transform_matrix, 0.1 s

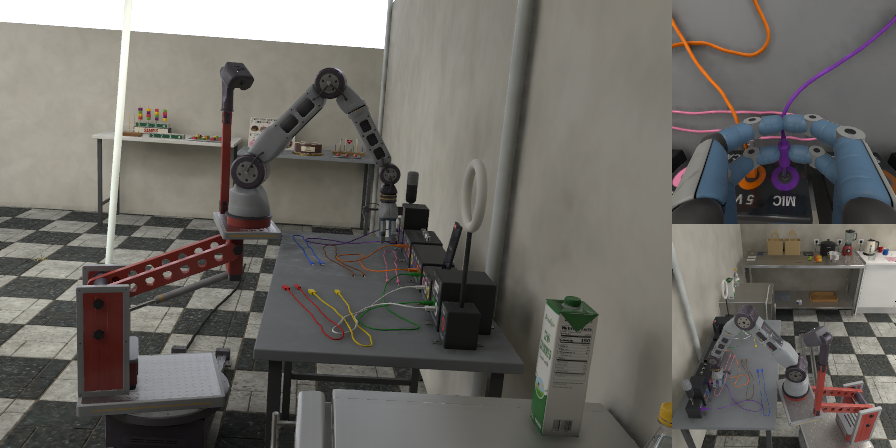R 760 -204 846, 2 -6 -100, 26 96 -6, 0, tips 18 -7 131, 18 5 131, -18 12 130, -18 -13 131. Base. Camera -95 -2401 1420, 28 94 -21, 96 -27 7
matrix: -0.965 0.261 0.022 0.760 0.259 0.964 -0.064 -0.204 -0.038 -0.056 -0.998 0.846; gripper: 0.000; thumb: 0.018 -0.007 0.131; index: 0.018 0.005 0.131; middle: -0.018 0.012 0.130; ring: -0.018 -0.013 0.131
base: 0.000 0.000 0.000

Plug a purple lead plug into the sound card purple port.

matrix: -0.965 0.261 0.024 0.762 0.259 0.964 -0.065 -0.205 -0.040 -0.056 -0.998 0.846; thumb: 0.018 0.018 0.109; index: 0.018 -0.030 0.095; middle: -0.018 -0.022 0.099; ring: -0.018 0.022 0.099
